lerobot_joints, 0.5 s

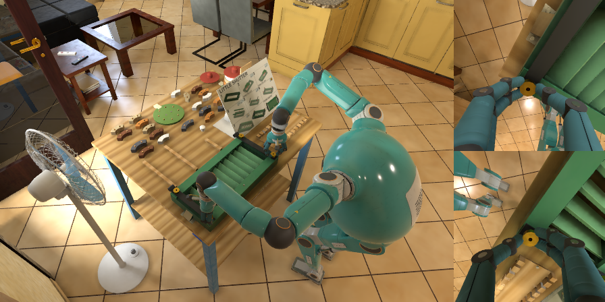R joints 143 35 -91 104 112 -76 63, 395 67 83, 1 0 -100, 85 53 1, 17, tips 0 -18 145, 12 16 146, -12 17 146. L joints 100 112 -72 98 -74 87 -56, 443 514 80, 0 0 -100, 40 -92 0, 16, tips 0 17 144, 12 -16 145, -12 -16 146. Torso joints 339. Base. Camera 45 954 1122, 39 -55 -74, -82 -58 0
{"right_j1.pos": 143.1, "right_j2.pos": 35.3, "right_j3.pos": -90.7, "right_j4.pos": 104.4, "right_j5.pos": 111.8, "right_j6.pos": -75.9, "right_j7.pos": 63.5, "right_grip.pos": 13, "right_thumb_x.pos": 0.0, "right_thumb_y.pos": -17.7, "right_thumb_z.pos": 145.0, "right_index_x.pos": 11.5, "right_index_y.pos": 15.9, "right_index_z.pos": 146.3, "right_middle_x.pos": -11.5, "right_middle_y.pos": 16.6, "right_middle_z.pos": 146.2, "left_j1.pos": 100.5, "left_j2.pos": 112.2, "left_j3.pos": -71.6, "left_j4.pos": 97.8, "left_j5.pos": -73.8, "left_j6.pos": 86.7, "left_j7.pos": -55.6, "left_grip.pos": 12, "left_thumb_x.pos": 0.0, "left_thumb_y.pos": 16.7, "left_thumb_z.pos": 144.4, "left_index_x.pos": 11.5, "left_index_y.pos": -15.7, "left_index_z.pos": 145.3, "left_middle_x.pos": -11.5, "left_middle_y.pos": -16.5, "left_middle_z.pos": 145.8, "t1.pos": 338.8, "forward.pos": 0.0, "left.pos": 0.0, "turn_left.pos": 0.0}

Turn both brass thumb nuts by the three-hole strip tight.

{"right_j1.pos": 149.8, "right_j2.pos": 34.4, "right_j3.pos": -98.9, "right_j4.pos": 104.1, "right_j5.pos": 117.7, "right_j6.pos": -69.2, "right_j7.pos": 122.5, "right_grip.pos": 1, "right_thumb_x.pos": 0.0, "right_thumb_y.pos": -9.8, "right_thumb_z.pos": 142.1, "right_index_x.pos": 11.5, "right_index_y.pos": 10.9, "right_index_z.pos": 144.1, "right_middle_x.pos": -11.5, "right_middle_y.pos": 10.3, "right_middle_z.pos": 144.1, "left_j1.pos": 108.0, "left_j2.pos": 112.5, "left_j3.pos": -79.1, "left_j4.pos": 97.8, "left_j5.pos": -74.0, "left_j6.pos": 87.0, "left_j7.pos": -118.0, "left_grip.pos": 0, "left_thumb_x.pos": 0.0, "left_thumb_y.pos": 5.8, "left_thumb_z.pos": 140.6, "left_index_x.pos": 11.5, "left_index_y.pos": -7.8, "left_index_z.pos": 142.6, "left_middle_x.pos": -11.5, "left_middle_y.pos": -7.4, "left_middle_z.pos": 143.3, "t1.pos": 338.9, "forward.pos": 0.2, "left.pos": 0.1, "turn_left.pos": 0.0}
